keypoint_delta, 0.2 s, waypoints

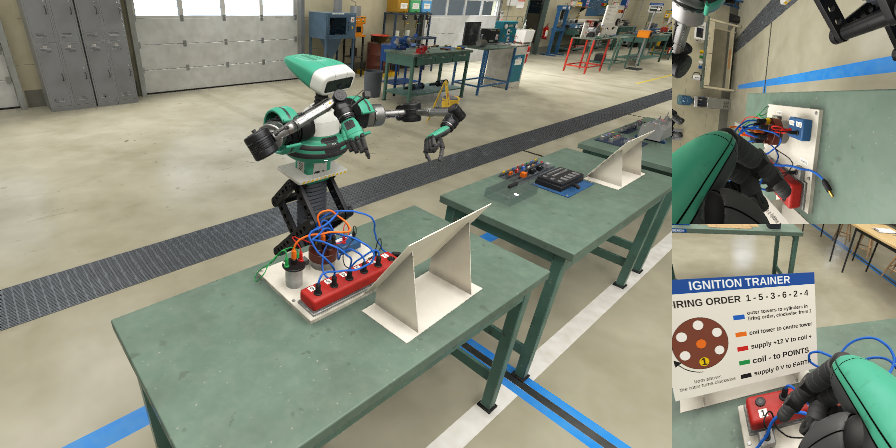R 132 515 1478, 47 88 3, 6 0 -100, 15, tips 15 26 124, 15 69 125, 6 43 74, -10 40 66, -21 39 59. L 441 611 1715, 6 82 -57, 99 0 10, 16, tips 15 -25 124, 15 -69 125, 6 -43 74, -10 -40 66, -21 -39 59. Base. Camera 917, 2 48 88, 100 -4 0

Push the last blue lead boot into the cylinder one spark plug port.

R509509500500501504500501495t500500500i500500500m500501500r500500500l501500500 L501500500504501501495501500t500501500i500501500m500500500r500500500l500500500 B500500500
